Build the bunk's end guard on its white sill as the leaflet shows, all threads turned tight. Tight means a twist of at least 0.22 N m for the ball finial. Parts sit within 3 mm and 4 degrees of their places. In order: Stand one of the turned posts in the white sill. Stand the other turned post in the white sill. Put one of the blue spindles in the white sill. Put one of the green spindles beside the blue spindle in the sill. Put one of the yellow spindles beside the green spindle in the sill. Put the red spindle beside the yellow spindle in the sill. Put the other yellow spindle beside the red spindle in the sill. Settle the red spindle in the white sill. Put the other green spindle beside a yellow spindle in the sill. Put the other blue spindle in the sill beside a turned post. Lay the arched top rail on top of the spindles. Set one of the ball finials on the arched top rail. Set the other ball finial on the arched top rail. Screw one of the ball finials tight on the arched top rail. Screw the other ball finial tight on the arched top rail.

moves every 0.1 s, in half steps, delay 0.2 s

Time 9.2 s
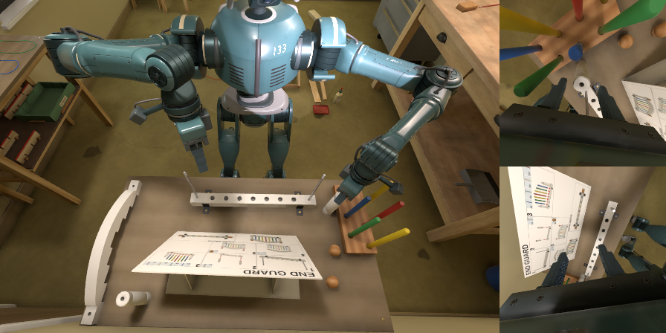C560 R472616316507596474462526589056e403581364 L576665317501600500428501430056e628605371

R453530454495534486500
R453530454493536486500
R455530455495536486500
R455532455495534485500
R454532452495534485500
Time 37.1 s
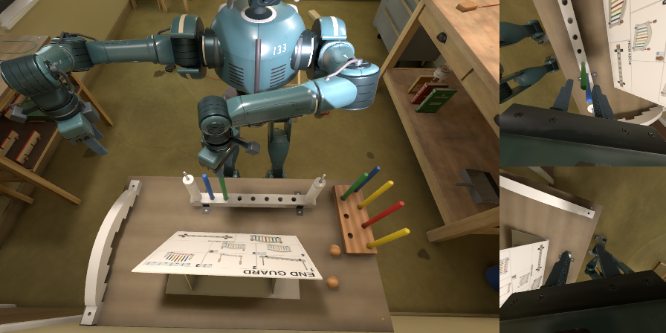C560 R404625334500600500452500588048e377601397 L486641325501600499448500414035e557583344

L602466493
L602470493e592484521
L604474494
L606476494
L607480492
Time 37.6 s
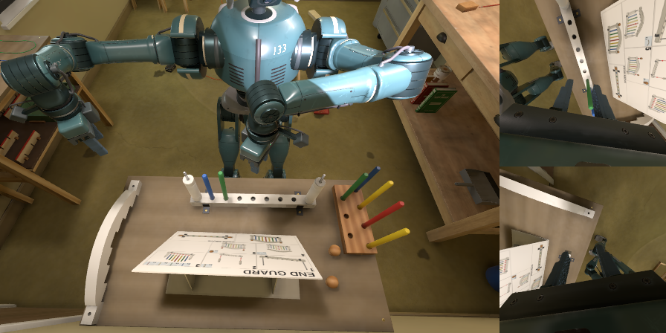C560 R404625334500600500452500588048e377601397 L512632324500600499449500414035e580578347

L607484492
L607490492
L606496494e576510544
L606500494
L609504492
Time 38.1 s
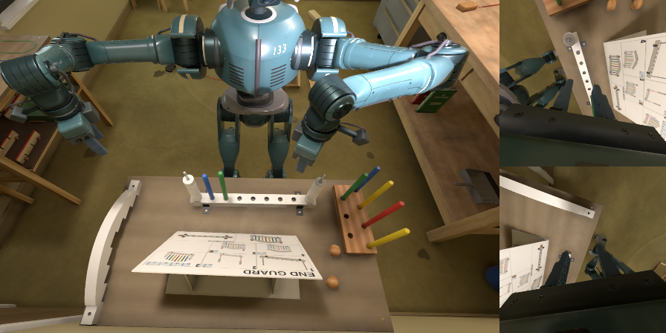C560 R404624334500600500452500588048e377601397 L540627322500600500448500414035e604580356

L609510493
L606516494
L606518494
L606522494e546522550
L606522494
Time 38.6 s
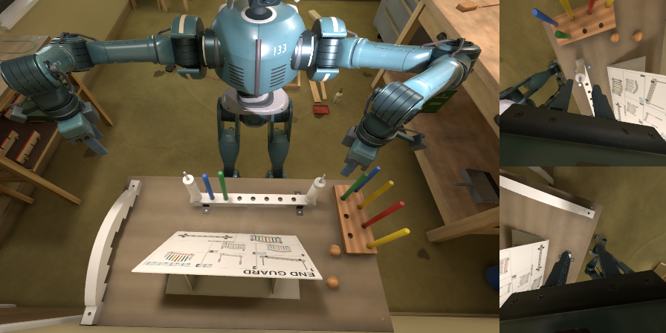C560 R404624334500600500452500588048e377601397 L568630320500600500448500414035e622587369

L602524493
L600528495
L590528494
L573528494
L546530496
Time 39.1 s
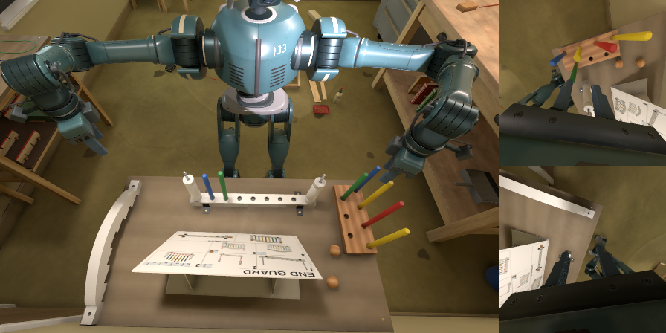C560 R404624334500600500452500588048e377601397 L596636319500600500448500414035e633594381

L521530499
L506518499
hold
hold
hold
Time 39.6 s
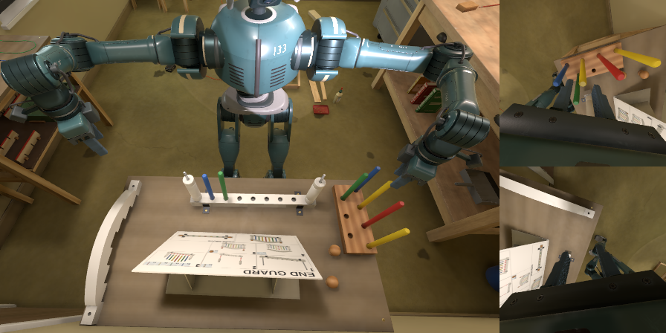C560 R404624334500600500452500588048e377601397 L604642318501600500448501414035e636598385

hold
L498516500
L496532499500500500491
L498542500
L500542500
L500536500
L500528500
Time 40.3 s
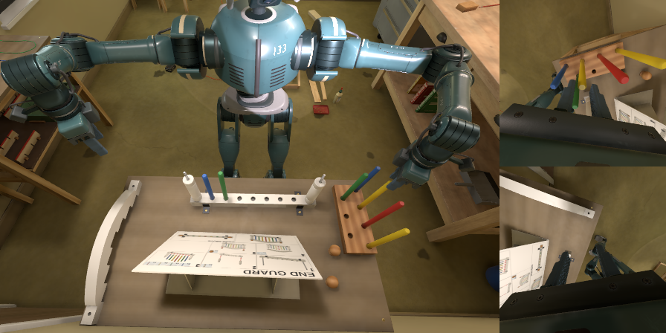C560 R404624334500600500452500588048e377601397 L603648318501600500448501414026e636600385

L500514500
hold
hold
L500500500500500500474
hold
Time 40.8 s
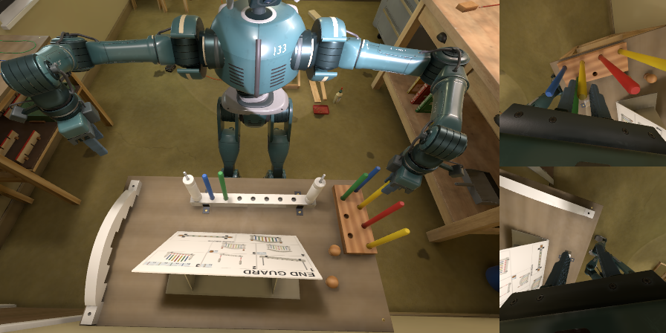C560 R404624334500600500452500588048e377601397 L603654318501600500448501414026e636601386

hold
hold
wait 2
L500486500
L500460500e497484497
L496442499e495476497
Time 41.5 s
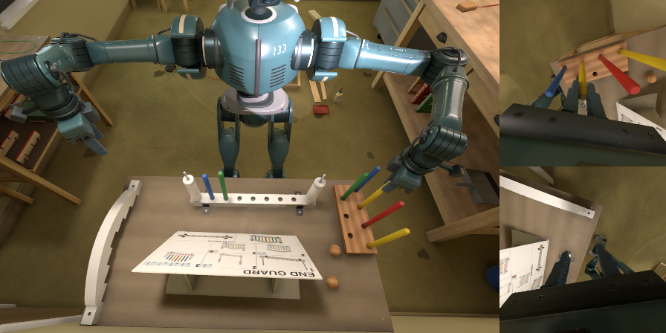C560 R404624334500600500452500588048e377601397 L603654318501600500448501414015e636601386

L492440500
L478454497
L454472493
L429484489
L407490486
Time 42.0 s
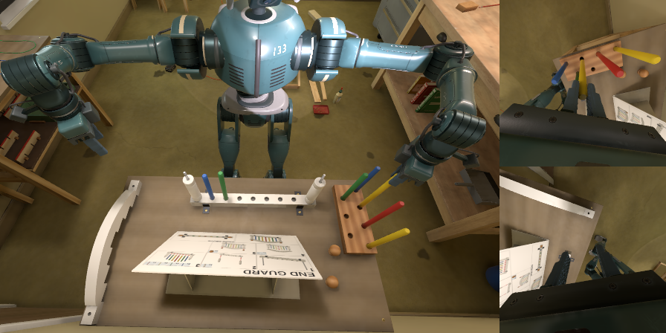C560 R404624334500600500452500588048e377601397 L601642318500600500448501414015e635597384

L395492486
L390496487
L389498491e450476443
L390500495e445474446
L391498501
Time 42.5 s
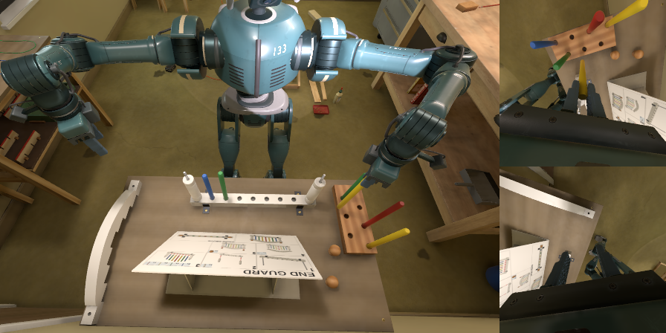C560 R404624334500600500452500588048e377601397 L578639315501600500448501414015e626592371

L390500505
L391500511
L390500513
L392500516e427480460
L393500518
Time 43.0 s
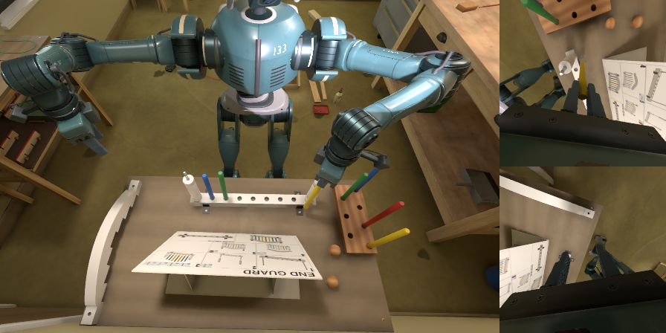C560 R404624334500600500452500588048e377601397 L549639315501600500449501414015e610587357

L393500520
R500500500 L392500522
L392500522
L392500524
L400500522
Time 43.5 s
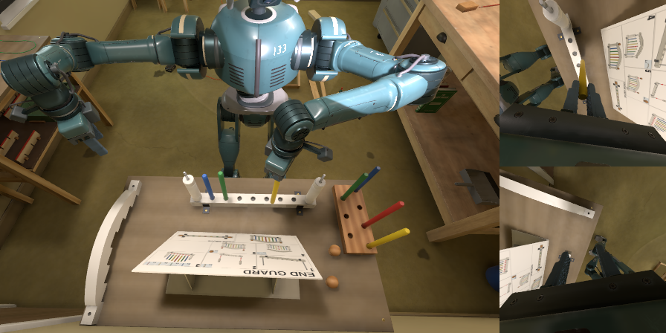C560 R404624334500600500452500588048e377601397 L520639320501600500449501414015e589583348

L413500519
L437506514
L463516508
L485518503e486500499
L496512499
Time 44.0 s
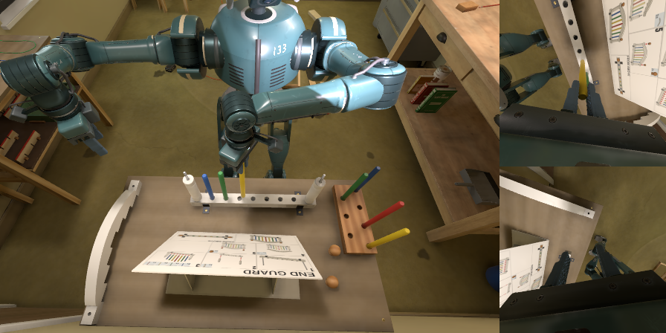C560 R404624334500600500452500588048e377601397 L496639325501600500448500414015e568583344

hold
L500500500
hold
L502506500
L501520502498500500500
L500530502
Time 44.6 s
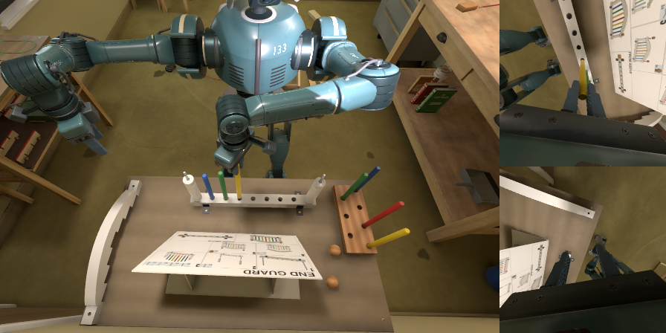C560 R404624334500600500452500588048e377601397 L494642325501600500449500414015e567583344

L500530502
L500528500
L500524498
L500518500
L500510500
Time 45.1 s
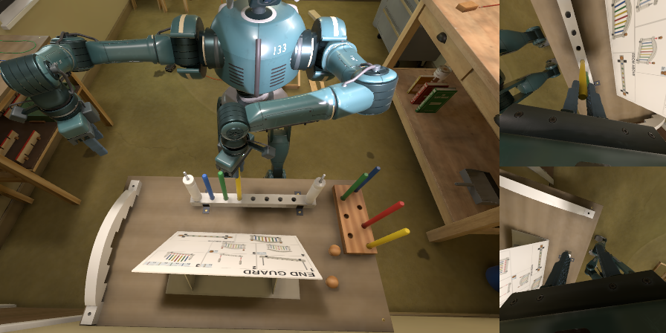C560 R404624334500600500452500588048e377601397 L494648326501600499448499414015e567586343

hold
hold
L500500500500500500517
hold
hold
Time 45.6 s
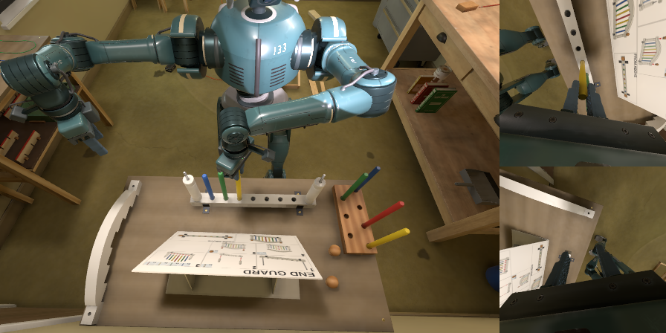C560 R404624334500600500452500588048e377601397 L494651326501600499448500414015e567587342

hold
L500500500
hold
L500486500
L500460500
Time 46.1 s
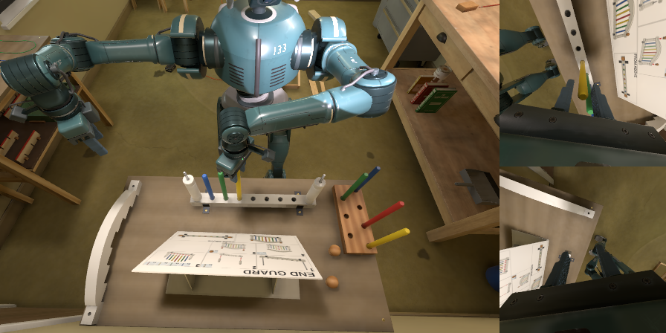C560 R404624334500600500452500588048e377601397 L494651326501600499448500414032e567587342

L507438497
L519426496
L541432491500500500503
L569448485
L591462480
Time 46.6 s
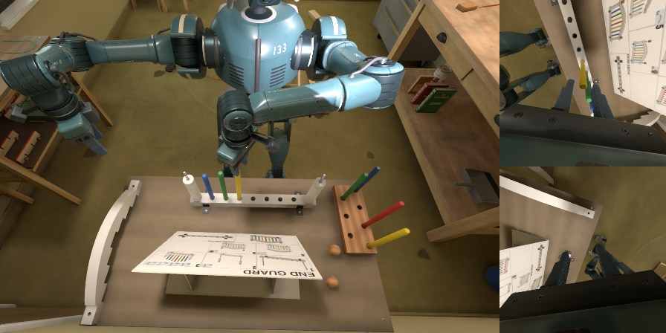C560 R404624334500600500452500588048e377601397 L497637325501600499448499414032e568582344

L600466476
L602470477e580492525
L602474477e576494528
L604476475e573502529
L606482476e569508530
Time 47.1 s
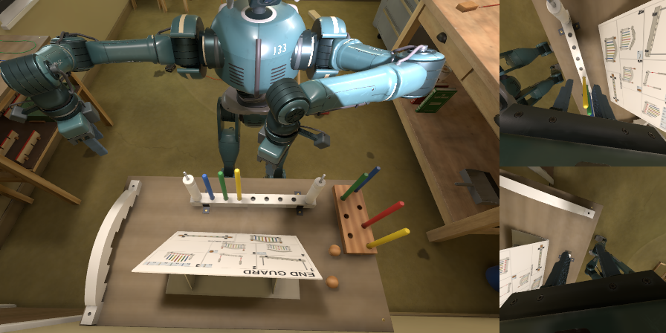C560 R404624334500600500452500588048e377601397 L521628320500600499449499414035e588579349

L606486476e565510532
L606492476e561512531
L606498476
L606504476
L606510476
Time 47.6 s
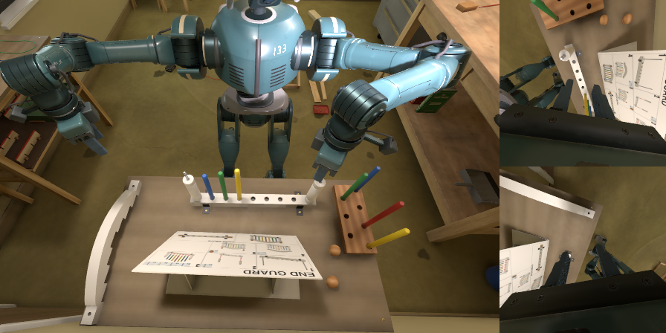C560 R404624334500600500452500588048e377601397 L549624313501600499449500414035e606581357

L604514477
L604520477502500499500
L604522477e533520526
L602526477e531516528
L602528477
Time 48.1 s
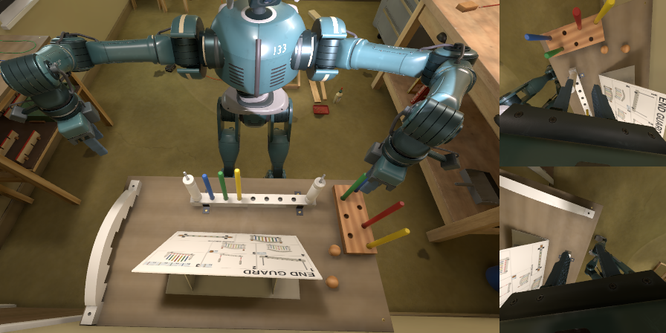C560 R404624334500600500452500588048e377601397 L577627307501600501448501414035e619587365

L593530479
L580530482
L558528487
L530530493
L511524496
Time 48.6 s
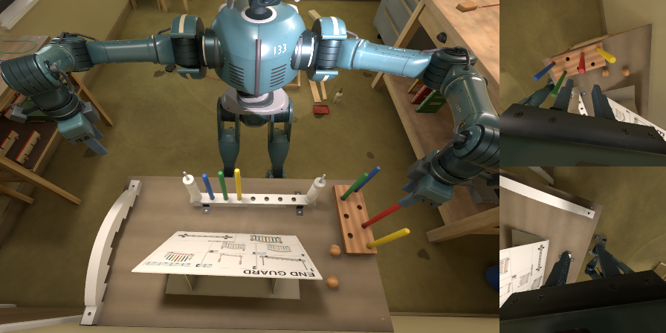C560 R404624334500600500452500588048e377601397 L601635302501600501448501414035e625592371

L502512499
hold
hold
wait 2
L500518500
L500534500500500500491
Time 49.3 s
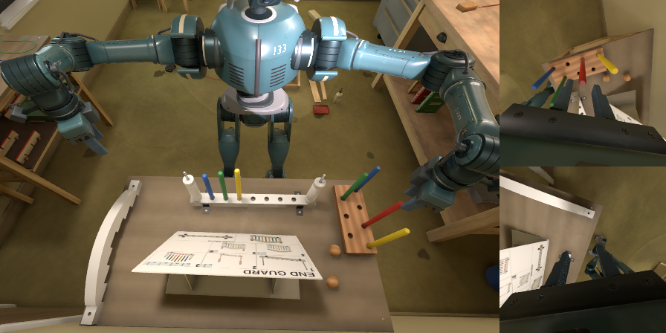C560 R404624334500600500452500588048e377601397 L604639301501600501448501414035e627595371

L500544500
L500542498
L500538500
L500528500
L500514500
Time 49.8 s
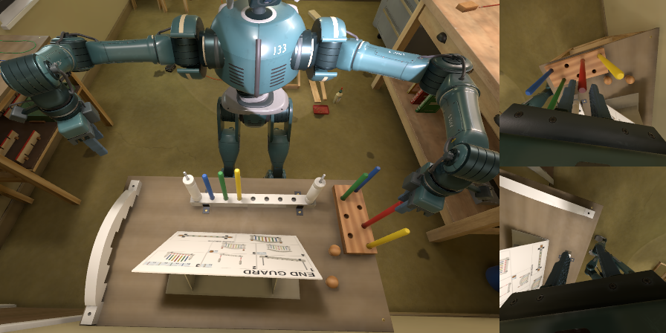C560 R404624334500600500452500588048e377601397 L603647301501600501448501414026e627598372

hold
L500500500
L500500500500500500474
hold
hold
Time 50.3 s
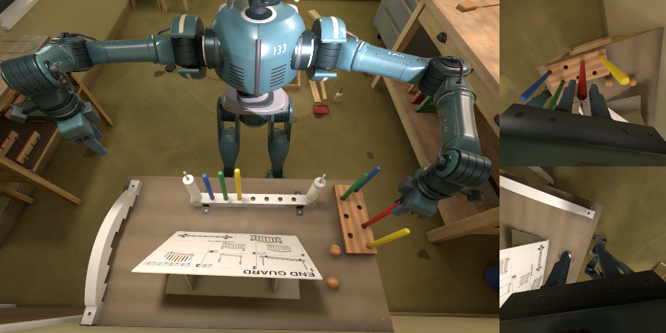C560 R404624334500600500452500588048e377601397 L603650301501600501448501414026e628599372

hold
L500486500
L500460500
L491438502e494472501
L478432505
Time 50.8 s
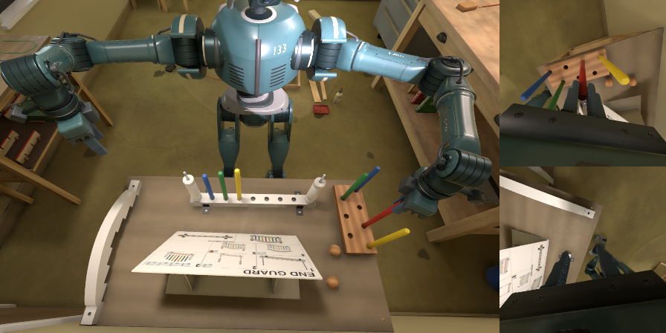C560 R404624334500600500452500588048e377601397 L604650301501600501448501414015e628599372

L456436510
L430448517
L413458523
L404462525
L399464526
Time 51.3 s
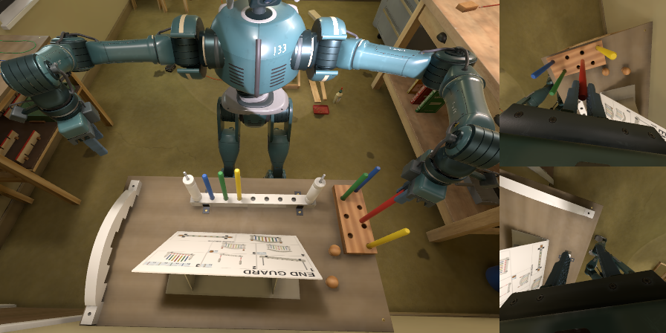C560 R404624334500600500452500588048e377601397 L595634303501600500448501414015e625592370

L398470525e468472478
L398476525e464470477
L398482525
L395490527500500502500
L395498527
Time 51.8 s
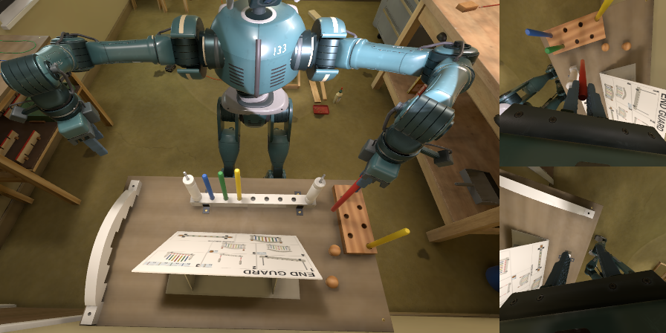C560 R404624334500600500452500588048e377601397 L569625310502600500449501414015e617585364

L395504527
L395510527
L395518527e437484469
L396524525
L399526526
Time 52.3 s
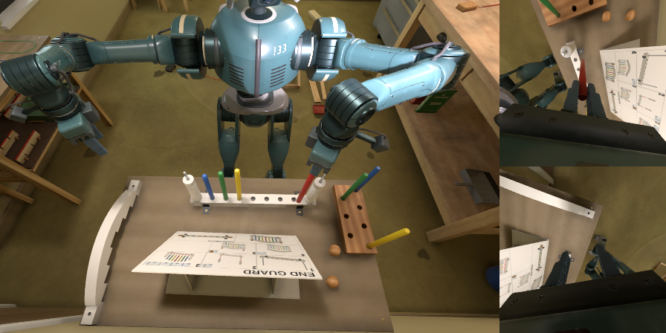C560 R404624334500600500452500588048e377601397 L541625317501600500449501414015e604581356

L401530526
L408530524498500501500
L422528519
L445526514
L470528507
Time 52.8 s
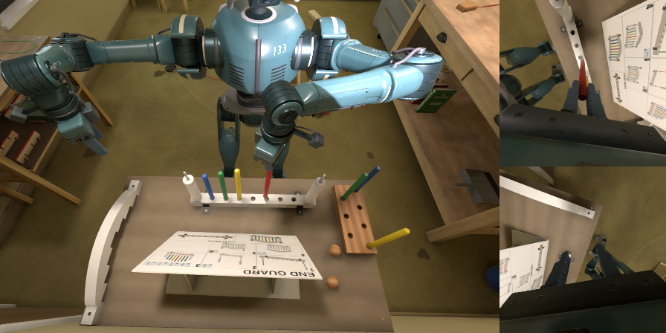C560 R404624334500600500452500588048e377601397 L515632324501600499449500414015e585580348

L489524502
L498512501
hold
hold
L500500500
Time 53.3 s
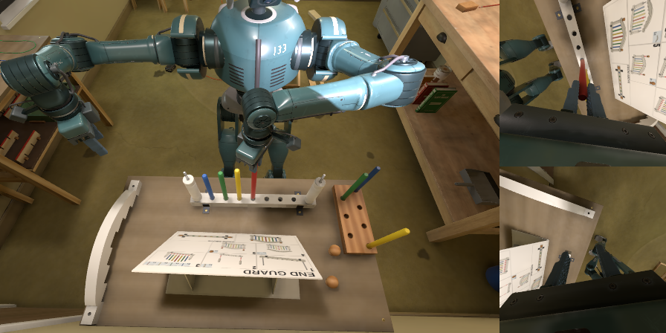C560 R404624334500600500452500588048e377601397 L507638326501600499449499414015e579582345

L500508500
L500520500
L500530502
L500530502e499506498
L500526500
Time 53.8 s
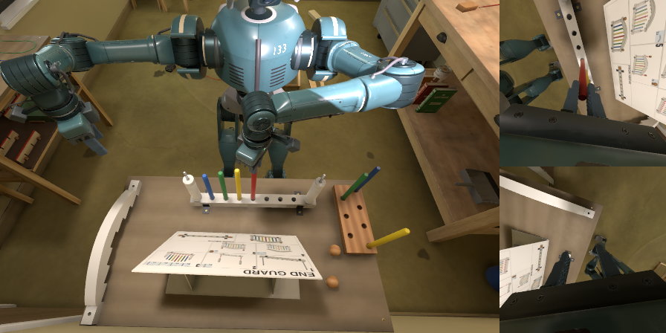C560 R404624334500600500452500588048e377601397 L507641326501600499449499414015e579583345

L500524500
L500518500
L500510500
hold
hold
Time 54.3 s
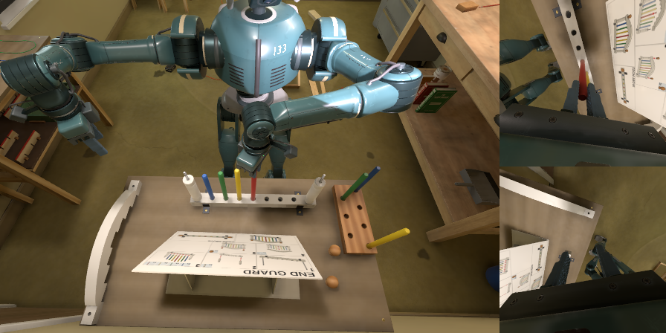C560 R404624334500600500452500588048e377601397 L507647326501600499448499414015e579585344

hold
L500498500500500500517
hold
L500500500
hold
L500486500
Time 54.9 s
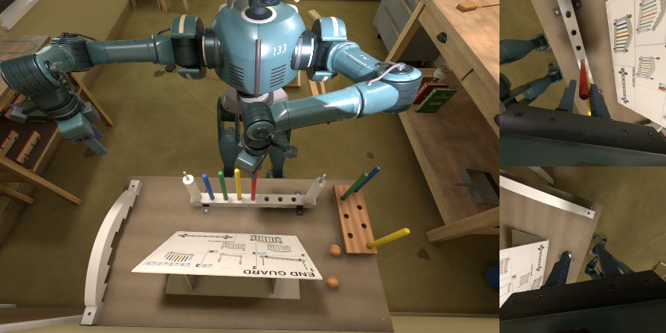C560 R404624334500600500452500588048e377601397 L507647326501600499449499414029e579585344

L500458500
L507434497
L520426492
L543434481500500500503
L571450467
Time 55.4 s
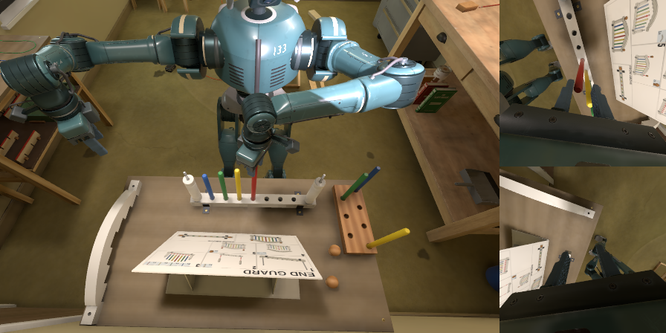C560 R404624334500600500452500588048e377601397 L507639326501600499448499414032e579582346

L592464460
L600470458e564498523
L601474456e558500524
L601478454e554502525
L603484454
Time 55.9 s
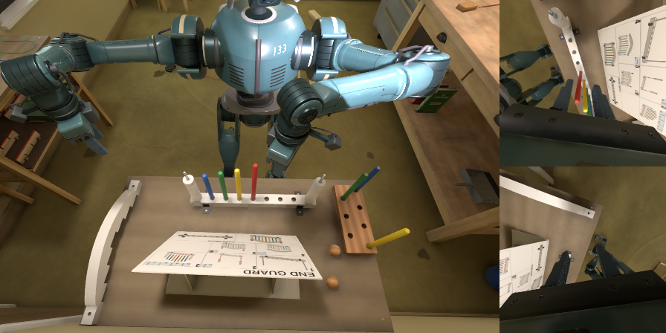C560 R404624334500600500452500588048e377601397 L526627318500600499448499414035e593580351

L605488455502500499500
L605494455
L605500455
L603510454
L603518454
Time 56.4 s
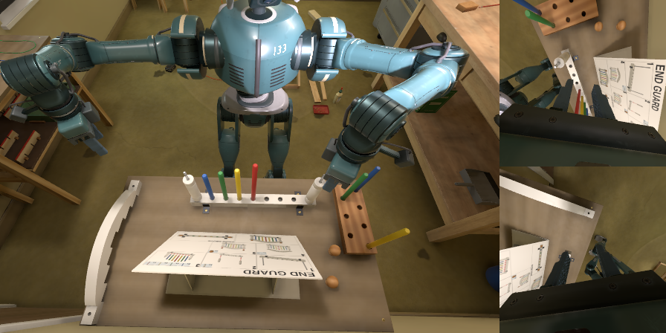C560 R404624334500600500452500588048e377601397 L553622306501600500448500414035e606582357

L603526456
L600532458
L598538457e513516505
L596542457
L589542461
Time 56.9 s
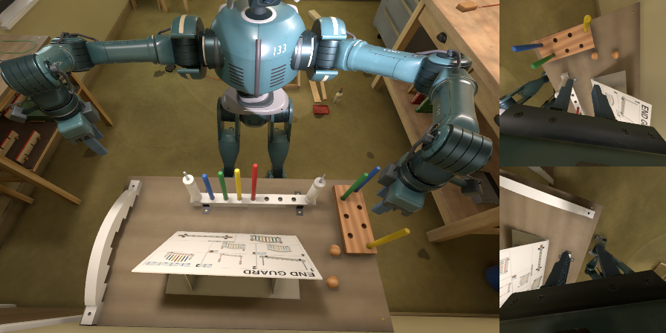C560 R404624334500600500452500588048e377601397 L580627294501600501448501414035e613588359

L578542467
L557542474
L530538484
L512528494
hold
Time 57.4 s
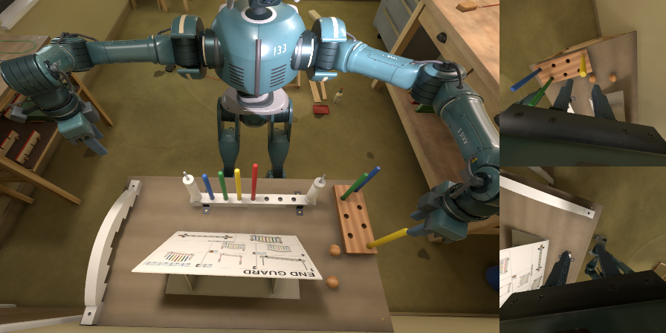C560 R404624334500600500452500588048e377601397 L602639285501600501448501414035e613593358

L500502500
hold
hold
hold
L500516500
L500534500500500500491
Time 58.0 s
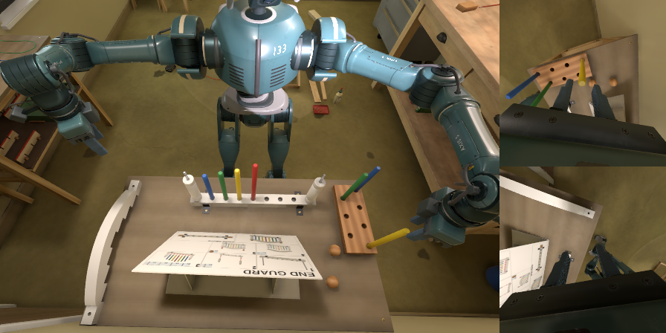C560 R404624334500600500452500588048e377601397 L603642284501600500448501414035e614595358

L502546500
L500544500
L500536500
L500526500
L500514500
